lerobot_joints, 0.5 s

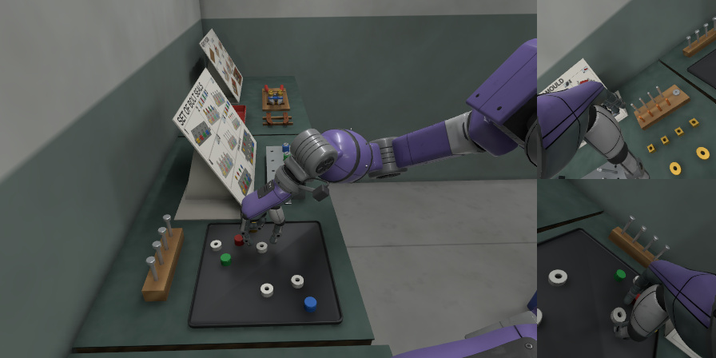R joints 66 41 -32 115 35 -86 35, 546 -190 33, 0 0 -100, 100 10 0, 20, tips 15 22 124, 15 71 126, 6 43 74, -10 40 66. L joints 135 76 -75 136 79 -88 60, 430 238 232, 0 0 -100, -100 0 0, 96, tips 15 12 123, 21 -106 124, 4 -106 125, -13 -107 122. Torso joints 345. Base. Camera 528 326 516, 0 -84 -54, -100 1 -1
{"right_j1.pos": 65.8, "right_j2.pos": 41.0, "right_j3.pos": -31.7, "right_j4.pos": 114.8, "right_j5.pos": 34.5, "right_j6.pos": -85.8, "right_j7.pos": 34.8, "right_grip.pos": 21, "right_thumb_x.pos": 15.1, "right_thumb_y.pos": 22.4, "right_thumb_z.pos": 124.2, "right_index_x.pos": 15.0, "right_index_y.pos": 71.0, "right_index_z.pos": 125.5, "right_middle_x.pos": 6.3, "right_middle_y.pos": 43.4, "right_middle_z.pos": 73.7, "right_ring_x.pos": -9.8, "right_ring_y.pos": 40.0, "right_ring_z.pos": 66.1, "left_j1.pos": 134.6, "left_j2.pos": 75.6, "left_j3.pos": -75.3, "left_j4.pos": 136.2, "left_j5.pos": 79.3, "left_j6.pos": -88.0, "left_j7.pos": 60.1, "left_grip.pos": 100, "left_thumb_x.pos": 15.1, "left_thumb_y.pos": 12.0, "left_thumb_z.pos": 123.1, "left_index_x.pos": 21.1, "left_index_y.pos": -105.7, "left_index_z.pos": 124.2, "left_middle_x.pos": 4.0, "left_middle_y.pos": -106.3, "left_middle_z.pos": 125.3, "left_ring_x.pos": -12.5, "left_ring_y.pos": -106.8, "left_ring_z.pos": 121.6, "t1.pos": 345.2, "forward.pos": 0.0, "left.pos": 0.0, "turn_left.pos": 0.0}

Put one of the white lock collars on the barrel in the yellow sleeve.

{"right_j1.pos": 64.3, "right_j2.pos": 40.9, "right_j3.pos": -32.1, "right_j4.pos": 114.0, "right_j5.pos": 33.3, "right_j6.pos": -83.8, "right_j7.pos": 34.7, "right_grip.pos": 8, "right_thumb_x.pos": 15.3, "right_thumb_y.pos": 29.9, "right_thumb_z.pos": 124.2, "right_index_x.pos": 16.2, "right_index_y.pos": 59.8, "right_index_z.pos": 125.7, "right_middle_x.pos": 6.3, "right_middle_y.pos": 43.5, "right_middle_z.pos": 74.0, "right_ring_x.pos": -9.8, "right_ring_y.pos": 40.0, "right_ring_z.pos": 65.4, "left_j1.pos": 134.6, "left_j2.pos": 75.6, "left_j3.pos": -75.2, "left_j4.pos": 136.2, "left_j5.pos": 79.3, "left_j6.pos": -88.0, "left_j7.pos": 60.1, "left_grip.pos": 100, "left_thumb_x.pos": 15.1, "left_thumb_y.pos": 12.0, "left_thumb_z.pos": 123.1, "left_index_x.pos": 21.1, "left_index_y.pos": -105.7, "left_index_z.pos": 124.2, "left_middle_x.pos": 4.0, "left_middle_y.pos": -106.3, "left_middle_z.pos": 125.3, "left_ring_x.pos": -12.5, "left_ring_y.pos": -106.8, "left_ring_z.pos": 121.6, "t1.pos": 345.2, "forward.pos": 0.0, "left.pos": -0.1, "turn_left.pos": 0.0}
